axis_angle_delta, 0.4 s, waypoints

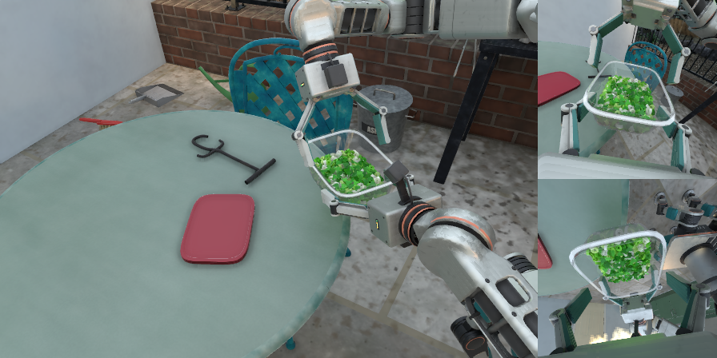R 524 -295 860, -9 61 -79, -99 -14 0, 144. L 518 -257 814, 14 -93 -35, -99 -15 0, 121. Camera 765 303 1360, -11 -75 -65, -97 21 -9

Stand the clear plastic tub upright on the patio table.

right position: 0.0 0.3 -1.0; gripper: 10.4
left position: 0.0 0.0 0.0; rotation: -0.99 -0.15 0.04 0.2; gripper: 10.0
